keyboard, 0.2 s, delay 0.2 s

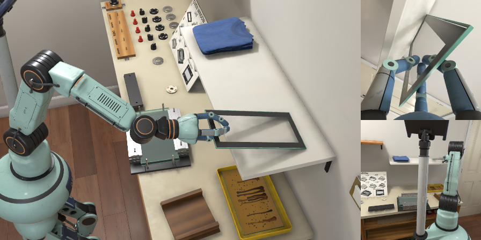R 104 1004 898, 97 19 17, 19 -98 3, 5, tips 0 -11 146, 9 6 147, -8 6 147. Base. Camera 1491, -2 73 68, 100 3 0

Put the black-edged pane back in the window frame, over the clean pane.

> d3 r7 l4 x5 index 0 -2 -1 middle 0 -2 0
